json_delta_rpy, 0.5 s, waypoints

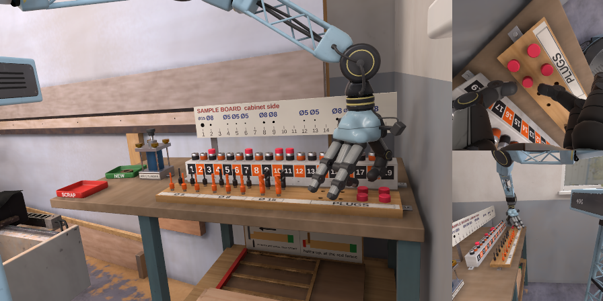R 380 -749 47, 2 -2 -100, -57 82 -3, 36, tips 0 -31 158, 30 125 157, 0 29 160, -30 125 157. Base. Camera -398 -556 311, 97 16 -20, 14 -98 -10

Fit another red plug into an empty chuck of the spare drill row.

{"arm": {"position": {"x": 0.5, "y": 0.1, "z": -6.4}, "rotation": {"roll": -0.2, "pitch": 0.0, "yaw": 0.0}, "grip": 0.22, "thumb": {"thumb_x": 0.0, "thumb_y": 2.1, "thumb_z": 0.0}, "index": {"index_x": 0.0, "index_y": -0.6, "index_z": 0.7}, "middle": {"middle_x": 0.0, "middle_y": -1.6, "middle_z": -0.1}, "ring": {"ring_x": 0.0, "ring_y": -0.1, "ring_z": 0.1}}, "base": {"forward": -0.1, "left": 0.0, "turn_left": 0.0}}
